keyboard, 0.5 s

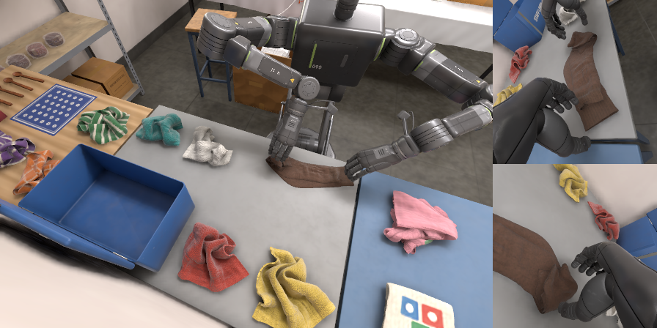R 131 659 486, -15 99 4, -33 -2 -94, 60, tips 15 9 124, 21 84 126, 4 84 125, -13 85 122, -27 86 110. L 379 663 405, 0 100 0, 100 0 1, 55, tips 14 -12 125, 21 -82 125, 4 -82 126, -13 -82 122, -28 -85 109. Base. Camera 1514, 0 84 54, 100 0 0

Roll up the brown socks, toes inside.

R> a4 r7 w4 k6 q16 l6 x1
